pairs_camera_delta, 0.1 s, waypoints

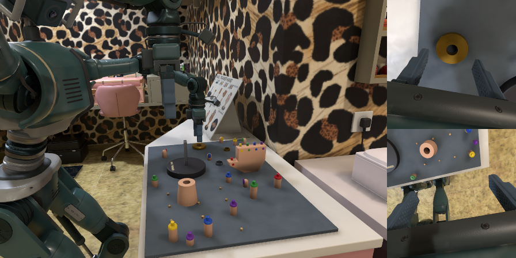R -53 -48 527, 3 96 29, 15 28 -95, 110. L 18 29 1040, 2 96 29, 16 28 -95, 69. Base. Camera 386, -3 -96 -29

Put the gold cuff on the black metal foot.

R: position x=-1 y=+0 z=+0 | L: position x=+6 y=+6 z=+6 rotation rx=-0.1 ry=+0.0 rz=-0.4 | base forward=-1 left=+0 turn_left=+0.0
